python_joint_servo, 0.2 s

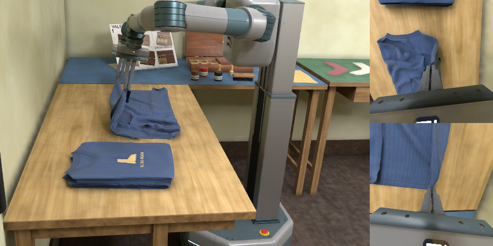R joints 76 60 -92 109 68 -71 -36, 603 -362 75, 22 0 -98, 98 -1 22, 4. L joints 100 32 -107 114 84 -75 -8, 577 121 177, 15 0 -99, 99 -1 15, 4. Torso joints 744. Base. Camera 638 1857 710, -17 -91 -37, -99 16 5
right.servo_j([1.331, 1.041, -1.610, 1.896, 1.191, -1.241, -0.633])
right.gripper.move(0.004)
left.servo_j([1.743, 0.556, -1.867, 1.990, 1.463, -1.302, -0.137])
left.gripper.move(0.004)
torso.move(0.744)
base.move(0.000, 0.000, 0.000)

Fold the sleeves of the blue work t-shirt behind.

right.servo_j([1.308, 1.076, -1.614, 1.965, 1.120, -1.212, -0.580])
left.servo_j([1.729, 0.572, -1.879, 2.105, 1.392, -1.304, -0.016])
left.gripper.move(0.005)
